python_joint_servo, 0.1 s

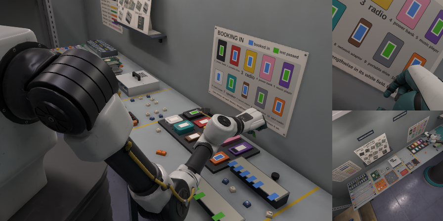R joints 17 17 71 -52 -31 78, 613 -439 109, 58 -30 -76, 58 -51 64, 10, tips 15 29 125, 15 64 126, 6 43 74, -10 41 66, -22 39 60. Torso joints 376. Base. Camera -265 -434 634, 81 31 -49, 36 -93 1
arm.servo_j([0.302, 0.289, 1.248, -0.907, -0.538, 1.366])
arm.gripper.move(0.010)
arm.move_thumb(0.015, 0.029, 0.125)
arm.move_index(0.015, 0.064, 0.126)
arm.move_middle(0.006, 0.043, 0.074)
arm.move_ring(-0.010, 0.041, 0.066)
arm.move_little(-0.022, 0.039, 0.060)
torso.move(0.376)
base.move(0.000, 0.000, 0.000)

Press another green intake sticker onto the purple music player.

arm.servo_j([0.302, 0.279, 1.258, -0.912, -0.545, 1.356])
base.move(-0.004, -0.021, 0.040)
